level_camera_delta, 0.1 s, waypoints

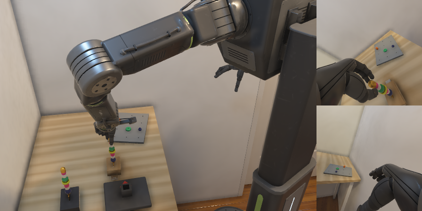R 273 676 1149, -49 86 -14, -76 -34 55, 81, tips 13 -10 103, 18 89 104, 3 90 105, -11 90 102, -24 88 86. L -173 738 870, 0 100 0, 32 0 -95, 21, tips 13 -23 104, 20 -56 105, 5 -56 105, -8 -34 55, -18 -33 50. Base. Camera 882, 0 57 82, 100 1 0

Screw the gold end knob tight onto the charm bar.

R500500501499500500500t500500500 L501500500500494500499t500499500i500500500m500500500r500500500l500500499 B500500500
